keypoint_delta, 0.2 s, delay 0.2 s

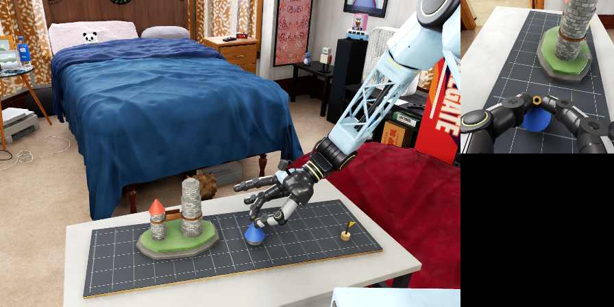R 87 617 842, -76 58 -30, -37 0 93, 6, tips 0 -17 176, 30 115 165, 0 13 178, -30 113 167. Camera 706, 1 45 89, 100 -2 0

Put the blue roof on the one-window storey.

R496424486487500531497500521t500508497i500486508m500487494r500491506
